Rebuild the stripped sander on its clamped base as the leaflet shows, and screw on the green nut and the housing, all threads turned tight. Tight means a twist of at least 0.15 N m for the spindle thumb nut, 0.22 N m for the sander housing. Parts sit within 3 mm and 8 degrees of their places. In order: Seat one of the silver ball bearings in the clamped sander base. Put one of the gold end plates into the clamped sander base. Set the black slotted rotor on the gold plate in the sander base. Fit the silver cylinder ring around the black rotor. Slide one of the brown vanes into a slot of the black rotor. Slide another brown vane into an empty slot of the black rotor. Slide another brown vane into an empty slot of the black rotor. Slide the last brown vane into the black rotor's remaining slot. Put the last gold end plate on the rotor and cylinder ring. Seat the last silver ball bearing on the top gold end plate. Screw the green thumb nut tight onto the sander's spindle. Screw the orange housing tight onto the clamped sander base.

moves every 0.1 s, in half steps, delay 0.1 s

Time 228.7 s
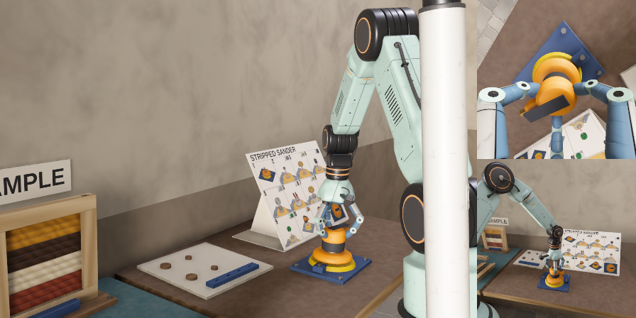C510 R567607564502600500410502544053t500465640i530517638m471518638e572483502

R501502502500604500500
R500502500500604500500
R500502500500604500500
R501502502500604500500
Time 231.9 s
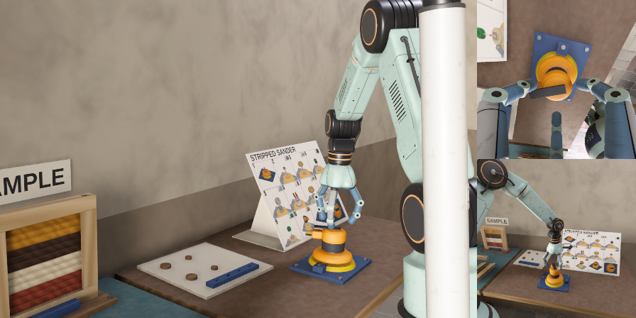C510 R567597564500600500568500426071t500457647i538522646m462522646e574479497

R500500500500394500500i501500500
R500500500500394500500
R500500500500392500500
R500500500500394500500
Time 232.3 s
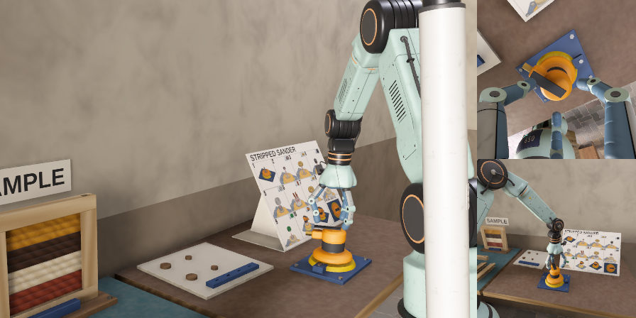C510 R567597564500600500600500498073t500455647i539522646m461522647e574479497

R500500500500392500500
R500500500500394500500
R500500500500394500500
R500500500498394501500
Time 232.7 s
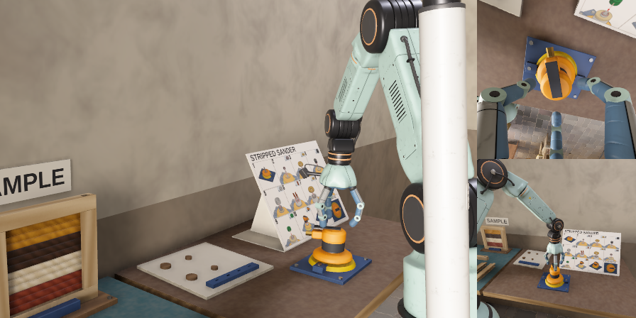C510 R567597564500600500571500571073t500455647i539522646m461522647e574479497

R500500500498394501500
R500502500500392500500
R500500500500392500500
R500500500500394500500
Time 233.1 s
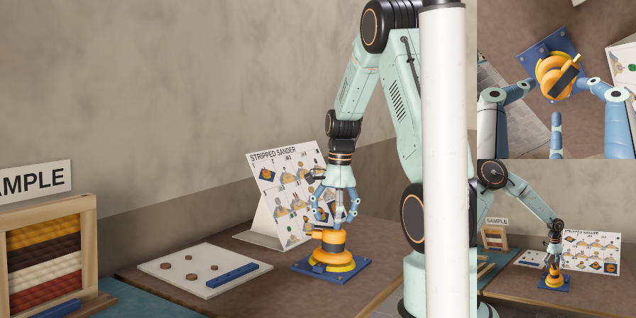C510 R567597564500600499498501600073t500455647i539522646m461522647e574479497

R500500500500394500500
R500500500500394500500
R500500500500392500500
R500504500500398500500
